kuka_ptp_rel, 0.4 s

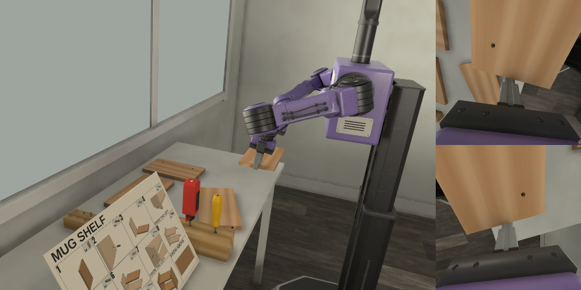R joints 56 74 92 137 24 88 -42, 347 -238 901, 17 -3 -98, 98 -8 17, 0. L joints 74 29 77 119 28 98 -27, 364 39 901, 17 2 -99, -98 6 -17, 0. Torso joints 846. Base. Camera 191 1368 1458, 23 -91 -34, -96 -27 7

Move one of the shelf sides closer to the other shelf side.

R: PTP_REL {A1 -6.96, A2 0.95, A3 -6.49, A4 -6.16, A5 -6.69, A6 -12.94, A7 6.19}
L: PTP_REL {A1 -8.56, A2 -7.47, A3 -4.53, A4 -8.81, A5 -6.67, A6 -4.92, A7 6.21}
